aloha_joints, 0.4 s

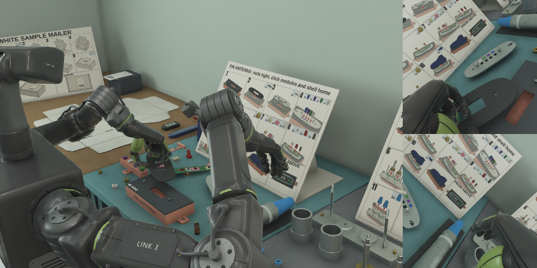R joints 108 71 -71 121 -90 89 -139, 410 -274 152, 0 1 -100, 98 18 1, 96, tips 15 -12 123, 21 106 124, 4 106 125, -13 107 122, -28 104 102. L joints 75 39 -51 136 70 -98 65, 363 72 65, -4 -12 -99, -92 39 -1, 8, tips 18 -30 107, 18 -61 109, 6 -45 62, -10 -43 56, -22 -42 51. Torso joints 228. Base. Camera -173 -929 641, 53 75 -40, 80 -59 -6
[1.313, 0.675, -0.893, 2.375, 1.216, -1.714, 1.133, 0.09, 0.018, -0.030, 0.107, 0.018, -0.061, 0.109, 0.006, -0.045, 0.062, -0.010, -0.043, 0.056, -0.022, -0.042, 0.051, 1.886, 1.248, -1.247, 2.114, -1.579, 1.549, -2.432, 1.00, 0.015, -0.012, 0.123, 0.021, 0.106, 0.124, 0.004, 0.106, 0.125, -0.013, 0.107, 0.122, -0.028, 0.104, 0.102, 0.228, 0.000, 0.000, 0.000]

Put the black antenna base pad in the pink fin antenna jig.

[1.580, 0.450, -1.163, 2.430, 1.214, -1.851, 1.739, 0.00, 0.018, -0.035, 0.105, 0.019, -0.054, 0.105, 0.006, -0.045, 0.063, -0.010, -0.043, 0.056, -0.021, -0.042, 0.051, 1.877, 1.249, -1.241, 2.117, -1.582, 1.547, -2.432, 1.00, 0.015, -0.012, 0.123, 0.021, 0.106, 0.124, 0.004, 0.106, 0.125, -0.013, 0.107, 0.122, -0.028, 0.104, 0.102, 0.229, 0.000, 0.000, 0.000]
